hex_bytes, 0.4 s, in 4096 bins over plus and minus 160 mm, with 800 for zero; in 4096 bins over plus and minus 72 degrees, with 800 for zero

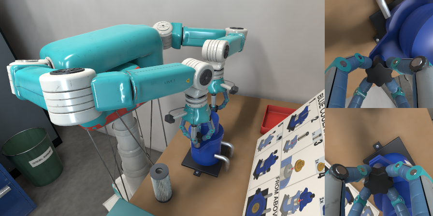R 60 416 458, -1 100 1, 32 -1 95, 32, tips 0 -23 122, 22 0 123, 0 22 122, -22 0 122. L 146 414 612, -1 100 0, -24 0 -97, 31, tips 0 23 122, 22 0 122, 0 -22 122, -22 0 122. Base. Camera 596, -6 54 84, 99 12 0

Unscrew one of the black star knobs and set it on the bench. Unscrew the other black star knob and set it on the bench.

7FC8057FC8047F9283DD28008008008008008008008008008008008007FE7FC7FD7FF804271DF0800800800800800800800800800800800800800800800
